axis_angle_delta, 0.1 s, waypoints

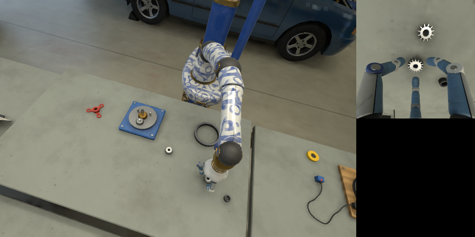R 670 155 32, 0 0 -100, 36 93 0, 53, tips 0 -34 147, 30 18 147, -30 17 147. Base. Camera 937 18 774, -56 -8 -82, -29 95 11

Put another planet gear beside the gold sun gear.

position: 0.0 0.0 -1.2; rotation: 0.20 -0.34 -0.92 0.6; gripper: 4.0; thumb: 0.0 0.7 0.0; index: -0.6 -0.4 0.0; middle: 0.6 -0.4 0.0
base: 0.0 0.0 0.0
